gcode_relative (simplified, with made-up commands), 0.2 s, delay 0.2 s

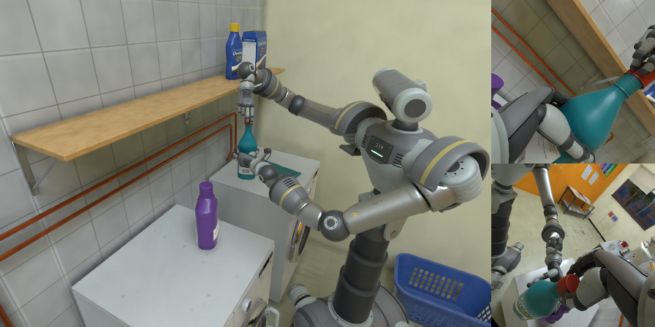R 394 -423 530, 0 0 -100, 31 95 0, 27, tips 13 18 104, 20 57 105, 5 58 104, -8 36 47, -19 35 43. L 401 -421 401, -42 -91 3, -91 42 1, 78, tips 11 10 103, 16 -82 106, 3 -79 106, -11 -79 103, -24 -78 91. Camera 788 597 910, -31 -83 -47, -94 34 3

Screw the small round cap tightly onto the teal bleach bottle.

T1 G91 G1 X-0.4 Y0.2 Z-1.0 A0.0 B0.0 C0.0 S12.3
T2 G91 G1 X0.0 Y0.0 Z0.0 A0.0 B0.0 C0.0 S62.5
